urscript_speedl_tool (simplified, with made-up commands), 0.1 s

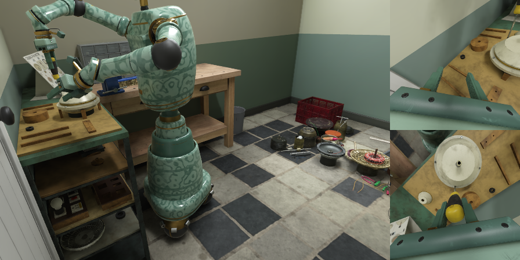R -682 166 1157, 1 100 0, 12 0 -99, 32. L -534 244 883, -87 47 12, 34 41 85, 56. Base. Camera 1237, -2 42 91, 100 5 0

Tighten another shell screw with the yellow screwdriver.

right: speedl(in_tool([0.000, 0.001, 0.000, 0.06, 0.01, -1.93]), a=5)
right: rq_move(255)
left: speedl(in_tool([0.000, 0.000, 0.000, 0.00, 0.00, 0.00]), a=5)
left: rq_move(126)
set_base([0.000, 0.000, 0.00])
